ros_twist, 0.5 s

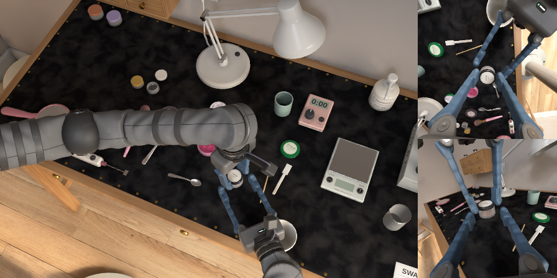R 633 -18 102, 17 98 -14, 99 -17 0, 65. L 636 1 135, 0 0 -100, -98 -22 0, 41. Camera 420 -359 1140, 19 42 -89, 85 -53 -7

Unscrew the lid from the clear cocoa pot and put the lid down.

right_twist: {linear: {x: 0.004, y: 0.029, z: -0.004}, angular: {x: 0.00, y: 0.00, z: 0.00}}
right_gripper: {position: 0.065}
left_twist: {linear: {x: 0.000, y: 0.000, z: 0.000}, angular: {x: 0.00, y: 0.00, z: 0.00}}
left_gripper: {position: 0.032}
